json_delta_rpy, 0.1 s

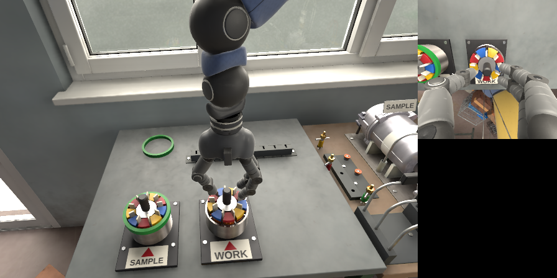R 583 -107 142, -1 -1 -100, -53 -85 2, 47, tips 0 -35 177, 15 34 178, -15 34 178. Base. Camera 281 110 593, 67 -39 -63, -53 -85 -4

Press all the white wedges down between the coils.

{"arm": {"position": {"x": 0.4, "y": -0.4, "z": -0.2}, "rotation": {"roll": 0.1, "pitch": 0.4, "yaw": 8.4}, "grip": 0.30}}
